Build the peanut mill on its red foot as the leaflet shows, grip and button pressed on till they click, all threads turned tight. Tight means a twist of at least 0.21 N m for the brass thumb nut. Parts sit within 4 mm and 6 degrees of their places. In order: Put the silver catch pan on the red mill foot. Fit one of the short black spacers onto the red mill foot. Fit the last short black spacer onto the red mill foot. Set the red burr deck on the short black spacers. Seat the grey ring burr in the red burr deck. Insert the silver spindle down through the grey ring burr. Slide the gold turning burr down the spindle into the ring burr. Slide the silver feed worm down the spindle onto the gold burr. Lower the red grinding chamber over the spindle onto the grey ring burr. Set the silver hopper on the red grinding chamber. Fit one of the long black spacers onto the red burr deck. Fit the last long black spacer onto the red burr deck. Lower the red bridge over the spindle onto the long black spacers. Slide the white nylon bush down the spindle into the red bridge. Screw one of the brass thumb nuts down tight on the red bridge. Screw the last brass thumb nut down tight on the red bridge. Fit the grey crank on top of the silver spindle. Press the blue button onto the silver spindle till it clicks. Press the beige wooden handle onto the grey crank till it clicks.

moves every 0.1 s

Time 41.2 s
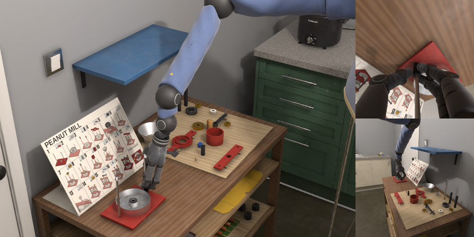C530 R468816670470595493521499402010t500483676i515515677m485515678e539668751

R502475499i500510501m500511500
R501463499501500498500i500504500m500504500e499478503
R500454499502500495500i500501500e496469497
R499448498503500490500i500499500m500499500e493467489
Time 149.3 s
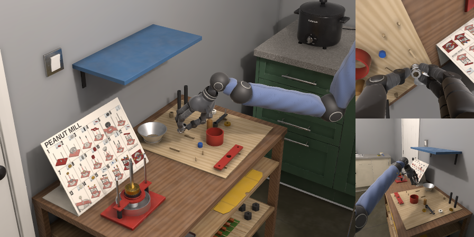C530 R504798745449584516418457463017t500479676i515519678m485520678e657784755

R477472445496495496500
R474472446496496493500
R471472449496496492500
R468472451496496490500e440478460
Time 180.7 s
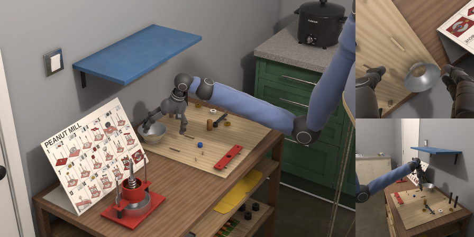C530 R480808756471594515406475476143t500416677i515582678m485582678e623785711

R477496523491501482500
R477494519491501484500
R478493515492500485500
R482494510494500488500
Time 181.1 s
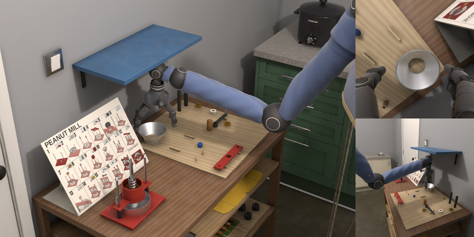C530 R470807765494600503403495478143t500416677i515582678m485582678e594772713

R488496506496500492500
R494497502
hold
R501497499
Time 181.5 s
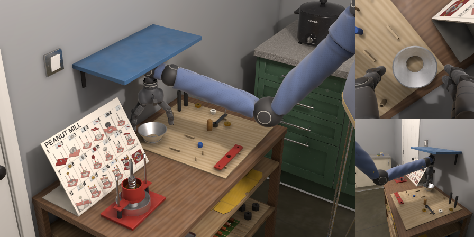C530 R468807766500600500402500478143t500416677i515582678m485582678e587766715

R501498499500500500500
hold
hold
R501506500
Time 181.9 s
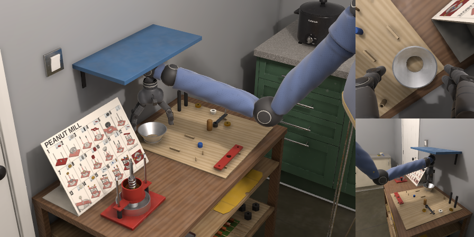C530 R468808766500600500402500478143t500416677i515582678m485582678e586766716

R501514500500501500500
R501517500
R500515500
R501508499
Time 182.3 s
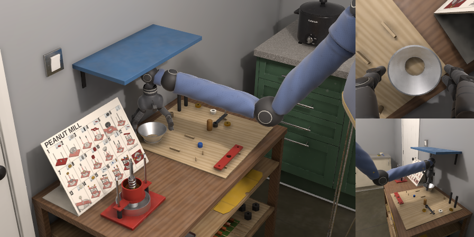C530 R468815766500600500402500479143t500416677i515582678m485582678e587766717

hold
R501498499
hold
Rt500502500i500498500m500498500
Rt500504500i500496500m500496500
R501499499m500496500
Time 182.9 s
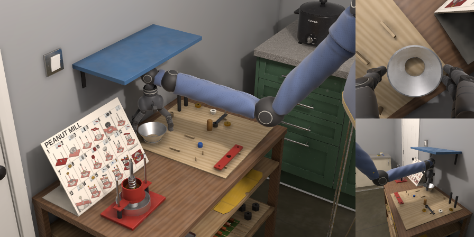C530 R468816766500600500402500479139t500418677i515580679m485580678e588767717

Rt500503500i500496500m500496500
Rt500502500i500496500m500496500
Rt500502500m500496500
Rt500502500i500496500m500496500
Rt500503500i500496500m500496500
Rt500503500m500496500
Rt500503500i500496500m500496500
Rt500503500i500496500m500496500
Rt500503500m500496500
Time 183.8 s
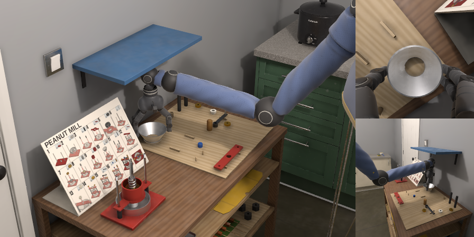C530 R468816766500600500402500479122t500426677i515571678m485570678e588767717

Rt500498500i500496500m500496500
Ri500496500m500501500
Rt500504500i500499500m500498500
Rt500511501i500497501m500495501
Rt500516501i500493501m500490501
Rt500513501i500491501
Rt500513501i500489501m500488501
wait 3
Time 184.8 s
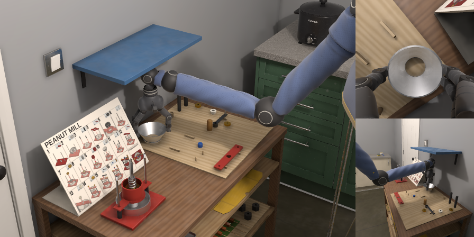C530 R468816766500600500402500479116t500429677i515568678m485567678e588767717

R501491499500499500500
R501486499501498501500
R501488498502494503500
R502493497503489504500
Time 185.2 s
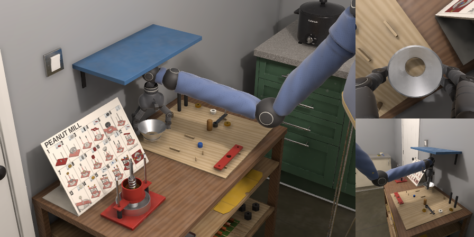C530 R468812766497600502404498472116t500429677i515568678m485567678e589767716

R502494496506483507500
R503494495508478509500
R503493494510474510500
R503493494512473510500
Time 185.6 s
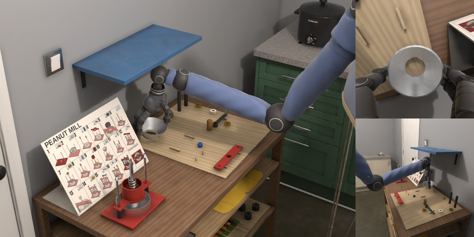C530 R468810764482598512420492440116t500429677i515568678m485567678e598773715

R503494494513473509500
R503494495514473508500
R502494496515474507500
R502494496516474506500
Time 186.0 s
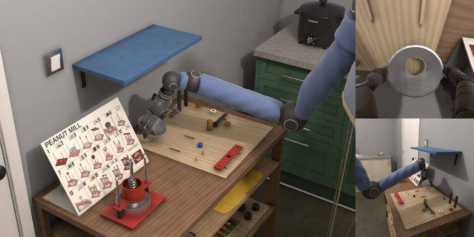C530 R468808762466592521447500415116t500429677i515568678m485567678e613778725

R502494495518473505500e536494554
R502494495519473504500e535490555
R502493495520473503500e530487550
R502491494521473502500e525485546
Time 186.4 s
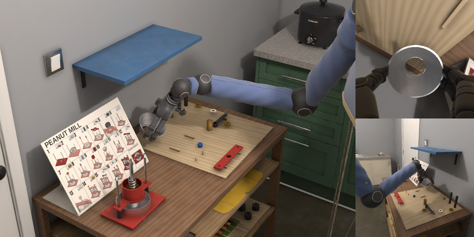C530 R469806760449581530490529405116t500429677i515568678m485567678e628774749

R502490492522474500500e519481544
R502489491522474498500e513478542
R501486489522476498500e505471545
R501484487520480498500
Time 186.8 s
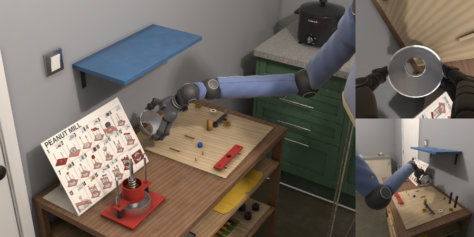C530 R469801755439571535524559423116t500429677i515568678m485567678e633763769

R502484487515486498500
R502486488509491499500
R501490492
R501495496501499500500
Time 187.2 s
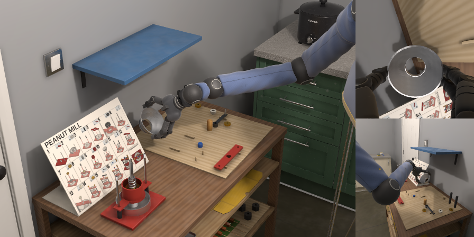C530 R469797751436568536533567434116t500429677i515568678m485567678e630753780

hold
R501498500
hold
hold
R500498499
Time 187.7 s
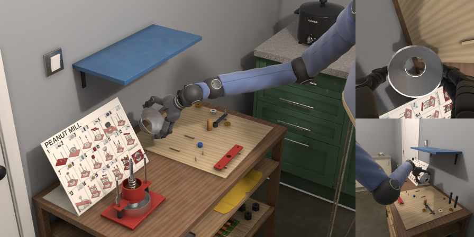C530 R470797751436568537533567434116t500429677i515568678m485567678e630753780

hold
hold
hold
R501497499e499499501
Re495492507
